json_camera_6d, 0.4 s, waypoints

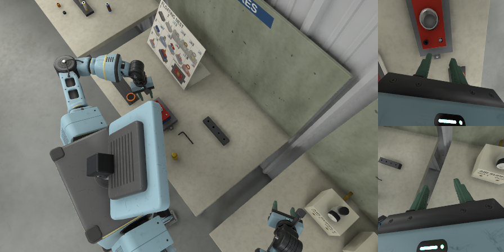R 371 320 1055, 27 -29 92, 93 33 -17, 58. L -228 -156 1445, 10 52 85, -96 29 -7, 42. Base. Camera 1390, -4 -36 -93
{"right": {"position": [0.371, 0.320, 1.055], "rotation": [0.255, -0.898, -0.359, 0.929, 0.331, -0.166], "gripper": 0.058}, "left": {"position": [-0.228, -0.156, 1.445], "rotation": [0.279, 0.806, -0.521, -0.955, 0.288, -0.066], "gripper": 0.042}, "base": [0.000, 0.000, 0.000]}

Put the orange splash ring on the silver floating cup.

{"right": {"position": [0.371, 0.320, 1.055], "rotation": [0.256, -0.898, -0.359, 0.929, 0.331, -0.166], "gripper": 0.058}, "left": {"position": [-0.271, -0.168, 1.456], "rotation": [0.543, 0.568, -0.619, -0.801, 0.573, -0.176], "gripper": 0.052}, "base": [0.000, 0.000, 0.000]}
